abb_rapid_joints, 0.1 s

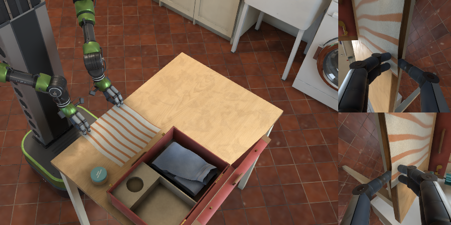R joints -38 -24 95 -8 -63 42, 362 -101 3, 78 -1 -63, 63 0 78, 9, tips 0 -12 145, 12 14 147, -12 14 147. L joints -37 -24 95 -8 -63 41, 362 108 2, 77 2 -64, -64 0 -77, 12, tips 0 14 144, 12 -15 146, -12 -15 146. Torso joints 763. Base. Camera 1188 -614 1323, -36 50 -79, 77 63 5
T_ROB_R: MoveAbsJ [-38.4,-23.6,94.5,-7.9,-62.9,41.8], vmax, fine, tool0;
T_ROB_R: g_MoveTo 8.9;
T_ROB_R: Set_thumb [0.0,-12.0,145.3];
T_ROB_R: Set_index [11.5,14.2,147.3];
T_ROB_R: Set_middle [-11.5,13.8,146.8];
T_ROB_L: MoveAbsJ [-36.9,-23.9,94.7,-7.6,-62.9,40.6], vmax, fine, tool0;
T_ROB_L: g_MoveTo 11.7;
T_ROB_L: Set_thumb [0.0,13.6,144.0];
T_ROB_L: Set_index [11.5,-15.1,145.8];
T_ROB_L: Set_middle [-11.5,-15.2,145.7];
Set_torso [762.6];
Set_base [0.0,0.0,0.0];

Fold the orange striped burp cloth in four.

T_ROB_R: MoveAbsJ [-43.2,-25.6,92.9,-14.2,-55.3,49.9], vmax, fine, tool0;
T_ROB_R: g_MoveTo 0.0;
T_ROB_R: Set_thumb [0.0,-7.1,145.3];
T_ROB_R: Set_index [11.5,7.8,146.3];
T_ROB_R: Set_middle [-11.5,8.4,146.8];
T_ROB_L: MoveAbsJ [-42.7,-26.0,92.7,-15.2,-54.2,50.5], vmax, fine, tool0;
T_ROB_L: g_MoveTo 7.2;
T_ROB_L: Set_thumb [0.0,12.7,145.6];
T_ROB_L: Set_index [11.5,-11.8,146.8];
T_ROB_L: Set_middle [-11.5,-12.1,146.7];
Set_base [-0.2,0.0,0.0];
